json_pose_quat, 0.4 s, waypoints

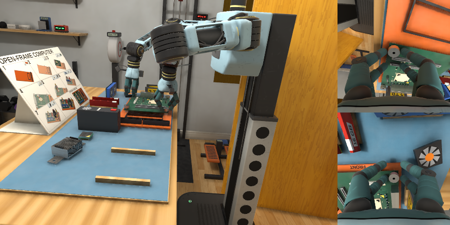R 508 -142 56, 9 0 -100, -3 -100 0, 27, tips 19 -22 131, 19 21 131, -19 22 131, -19 -22 131. L 318 38 58, 5 -19 -98, 97 22 1, 27, tips 19 21 131, 19 -22 131, -19 -21 131, -19 21 131. Base. Camera 289 1030 396, 1 -94 -35, -100 -4 6
{"right": {"position": [0.508, -0.142, 0.056], "rotation": [0.001, 0.999, -0.016, 0.043], "gripper": 0.027, "thumb": [0.019, -0.022, 0.131], "index": [0.019, 0.021, 0.131], "middle": [-0.019, 0.022, 0.131], "ring": [-0.019, -0.022, 0.131]}, "left": {"position": [0.318, 0.038, 0.058], "rotation": [0.079, 0.620, 0.778, -0.059], "gripper": 0.027, "thumb": [0.019, 0.021, 0.131], "index": [0.019, -0.022, 0.131], "middle": [-0.019, -0.021, 0.131], "ring": [-0.019, 0.021, 0.131]}, "base": [0.000, 0.000, 0.000]}

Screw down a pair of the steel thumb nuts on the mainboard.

{"right": {"position": [0.502, -0.128, 0.056], "rotation": [-0.020, 0.905, 0.422, 0.039], "gripper": 0.018, "thumb": [0.019, -0.017, 0.131], "index": [0.019, 0.017, 0.131], "middle": [-0.019, 0.018, 0.131], "ring": [-0.019, -0.017, 0.131]}, "left": {"position": [0.329, 0.046, 0.058], "rotation": [0.101, 0.215, 0.971, -0.022], "gripper": 0.018, "thumb": [0.019, 0.017, 0.131], "index": [0.019, -0.017, 0.131], "middle": [-0.019, -0.017, 0.131], "ring": [-0.019, 0.017, 0.131]}}
